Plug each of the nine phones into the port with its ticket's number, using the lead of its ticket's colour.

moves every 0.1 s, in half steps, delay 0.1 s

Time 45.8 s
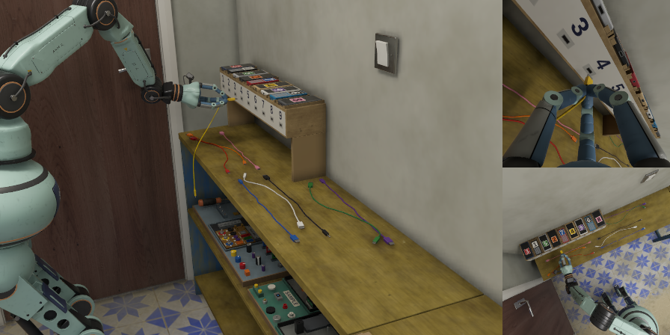C522 R468631735593526525534457417000t500494648i505503647m494505647e384544675

hold
hold
R502500502
R504500504
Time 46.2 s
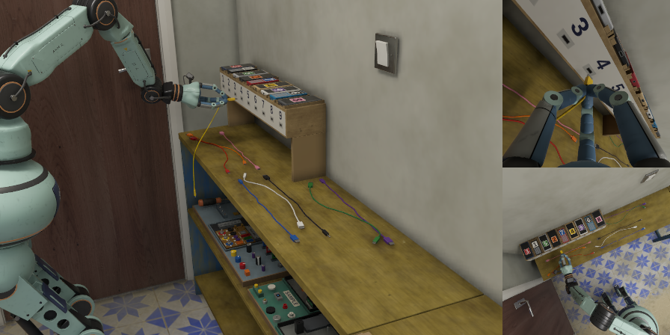C522 R468631735593526525534457417000t500494648i505503647m494505647e384544675

R508502503502500500500
R510502505504500500500
R510502505
R508500505502500500500
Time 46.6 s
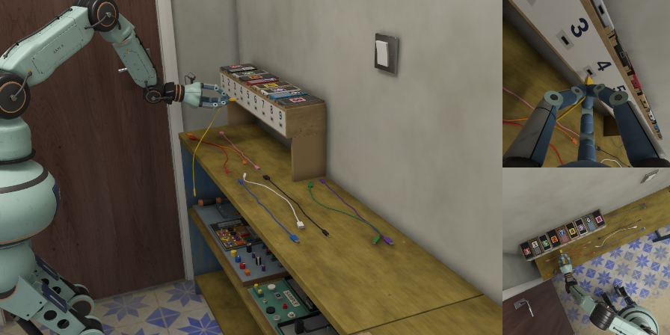C522 R470632736593525525534458416000t500494648i505503647m494505647e385545675

R508500503502500500500
R508502503
R506502502
R506502500
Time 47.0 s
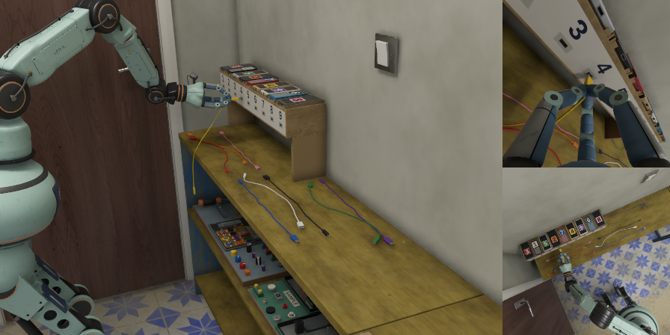C522 R472632737593525526534459415000t500494648i505503647m494505647e386546675

R506502500
R506502500
R506502502
R508500503
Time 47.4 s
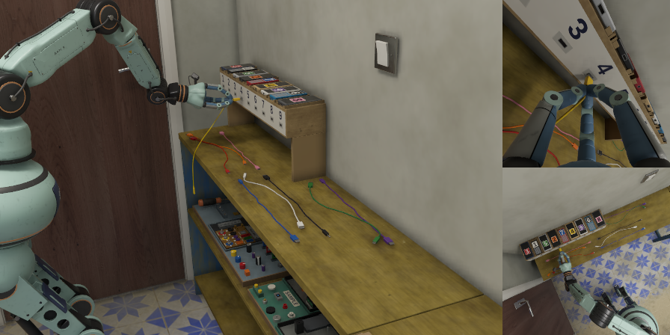C522 R473632737593525526534459415000t500494648i505503647m494505647e386547675

R510500503
R510500503
R512500503
R512500503
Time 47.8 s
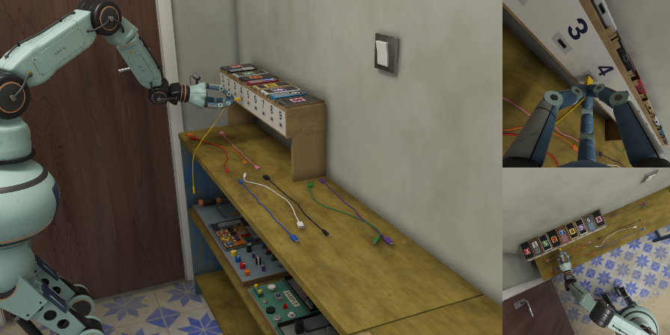C522 R474632737593525526534459415000t500494647i505503647m494505647e387548675

R510500503
R508498503
hold
hold
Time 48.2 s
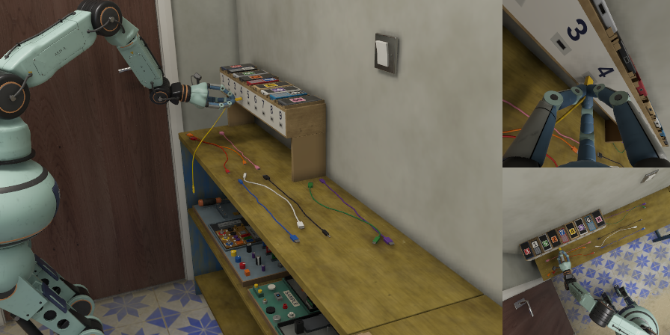C522 R475632737593525526534459415000t500494647i505503647m494505647e387548675

R510500501
R512500503
R512500503
R514500503
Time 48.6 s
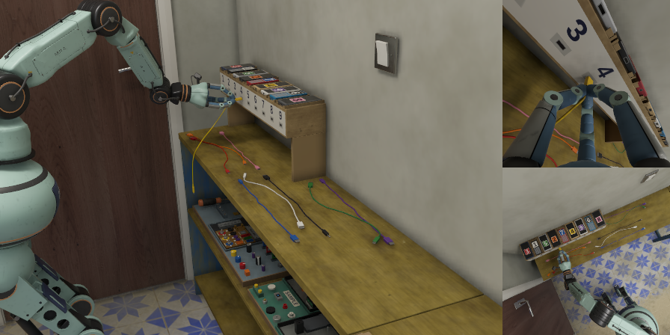C522 R475632737593525526534459415000t500494647i505503647m494506647e387548675

hold
hold
R508500501t500506497i494496496m506495496
R502500500t500498498i501500498m499499498
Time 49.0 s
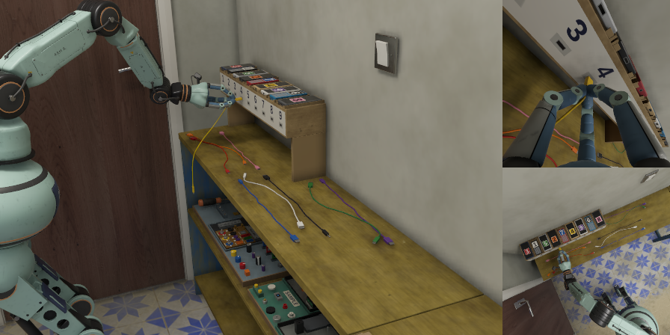C522 R475632737593525526534459415000t500494647i505503647m494506647e387548675

R502500500t500489499i509505499m492503499
Rt500487500i512507501m490504500
R498500498t500489500i511507501m490504500
R494496496t500495500i506503501m494503501
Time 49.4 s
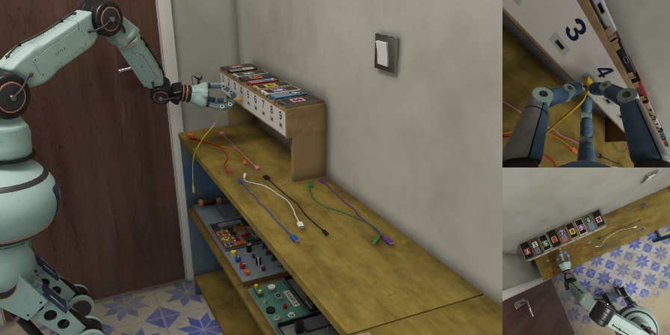C522 R475632737593525526534459415020t500481647i515509646m485509646e387548675

R488486495i502501500m498501500
R481474491
R469464484
R458456479
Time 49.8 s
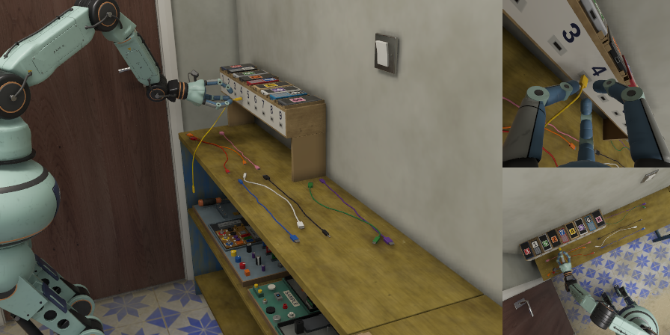C522 R471627735593525526534459415024t500480646i517510646m483510646e384542673

R448442477502500500500
R444432478
R451430479
R461438485
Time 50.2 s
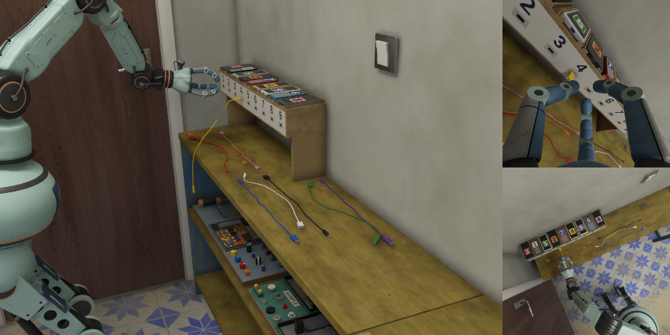C522 R459614730593525527535460415024t500480646i517510646m483510646e377527668

R479464491
hold
R500500502
hold
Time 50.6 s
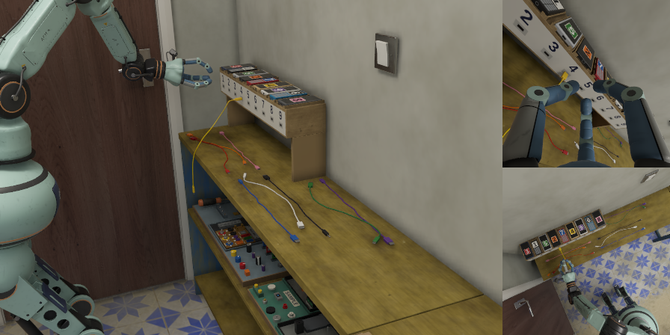C522 R457609729593525526535460415024t500480646i517510646m483510646e374523666

hold
hold
Rt500497501i503502501m497502501
Rt500482505i515509505m485509505
Rt500462505i534520505m466520505
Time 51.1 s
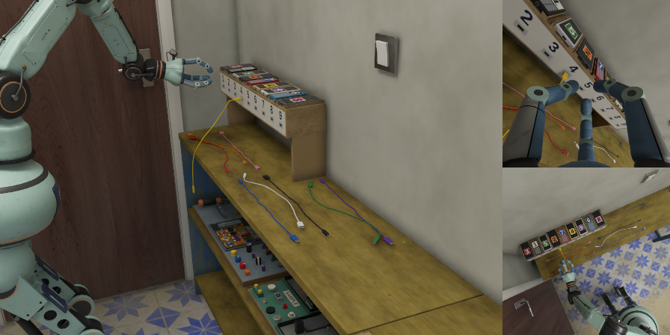C522 R457609729593525526534460415035t500474649i522513648m478513648e374524666

Rt500450500i544526500m455526500
Rt500459496i538522495m462522495
Rt500476495i523513494
Rt500489497
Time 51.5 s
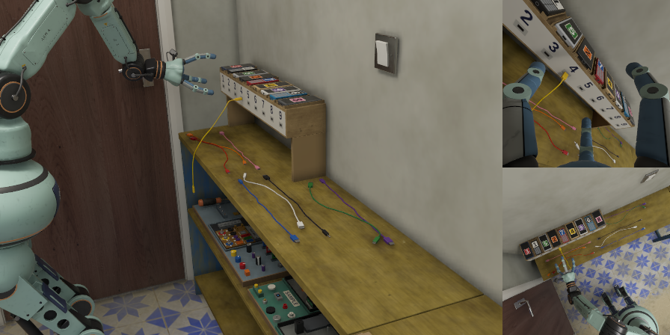C522 R457609729593525526534460415140t500422648i567539648m433539648e374524666

Rt500495498m496502499
hold
Rt500500499
Rt500514500i489494500m511494500
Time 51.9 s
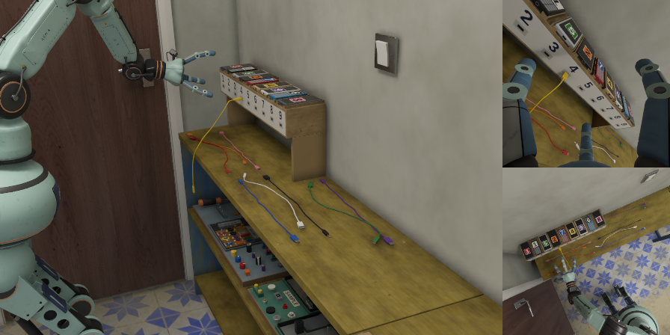C522 R457609729593525526534460415142t500417646i570541646m429541647e374524666

hold
Rt500511500i490494500m509495500
Rt500506500i491495500m509495500
Rt500505500i490494500m509495500
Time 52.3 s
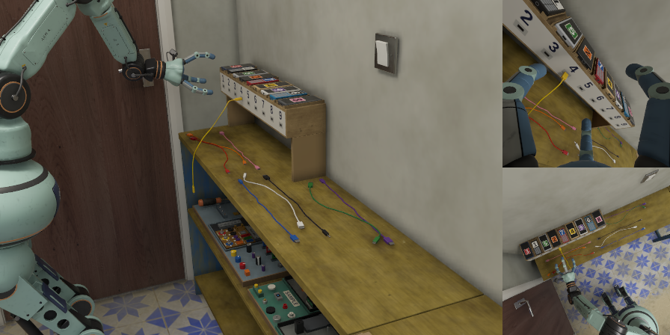C522 R457609729593525526534460415118t500433647i557533647m442534647e374524666

Rt500505500i490494500m509495500
Rt500506500i490494500m509495500
Rt500507500i490494500m509495500
Rt500508500i490494499m509494500
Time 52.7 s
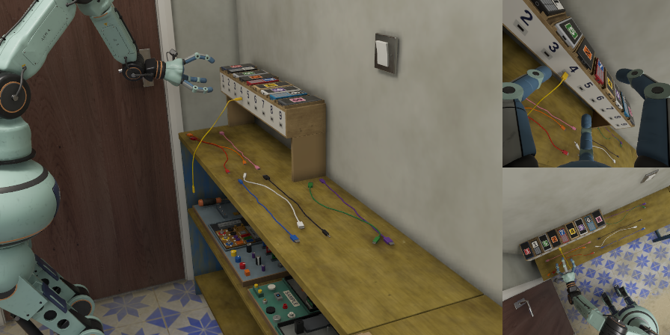C522 R457609729593525526534460415094t500440647i544526647m453527647e374524666

Rt500509500i490494495m510494499
Rt500509500i490494490m510494494
Rt500508500i489494488m511494490
Rt500510496i490494491m511494487
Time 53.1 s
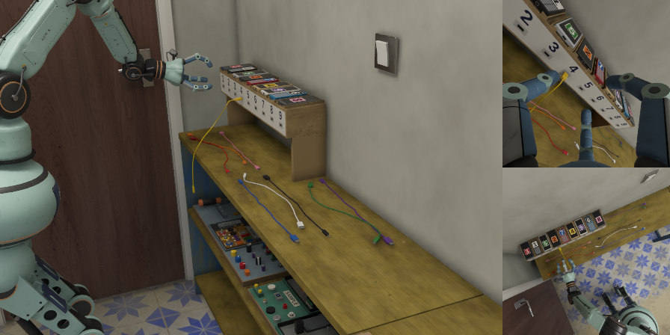C522 R457609729593525526534460415066t500451647i530518637m467519641e374524666

Rt500512491i491495495m509495491
Rt500512489i491495498m509495495
Rt500513490i495497499m508495499
Rt500510494i496498500m505497500
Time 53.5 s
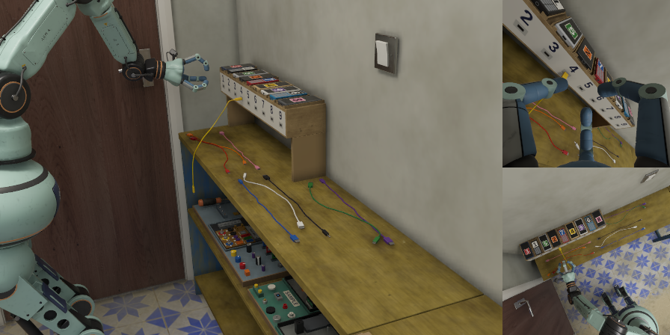C522 R457609729593525526534460415038t500467635i520512633m478513633e374524666

Rt500507497i498499500m504498500
Rt500505499
Rt500504500
Rt500504500
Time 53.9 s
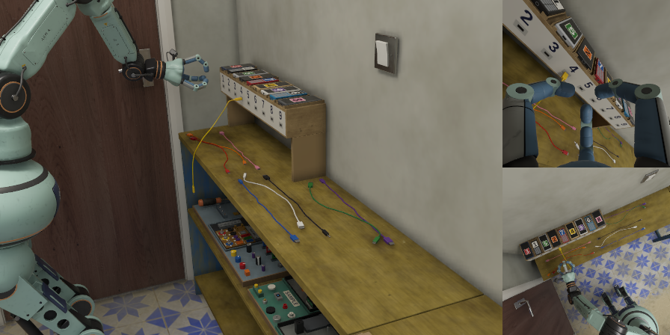C522 R457609729593525526534460415029t500476633i519511633m482511633e374524666

Rt500504499i498499499m502499499
Rt500505498i495497497m505497497
Rt500500499i499499499m501499499
Rt500499501i502501501m498501501
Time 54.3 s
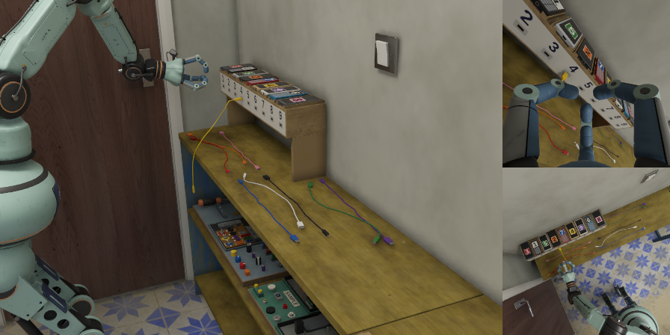C522 R457609729593525526534460415021t500480631i516509631m485509631e374524666

hold
Rt500500501
R500490500
R500470500
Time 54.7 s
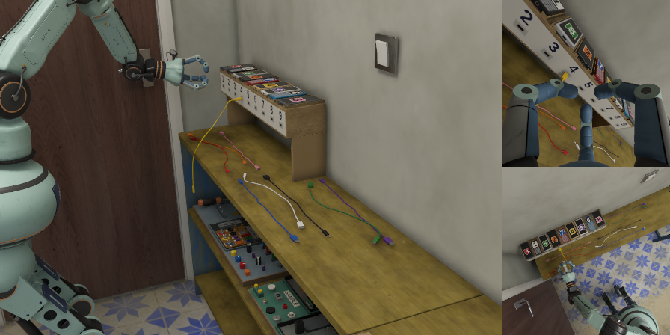C522 R457608729593525526534460415026t500479632i518510632m482511632e374523665

R500456500
R500452500
R500466500
R500484500
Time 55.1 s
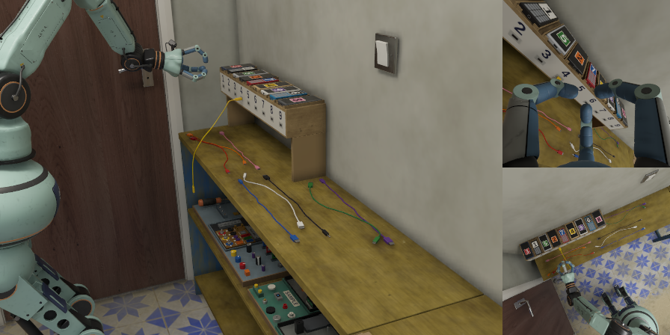C522 R457599729593525526534460415026t500479632i518511632m482511632e372518661

R500496500
hold
hold
B502502500
B508507500
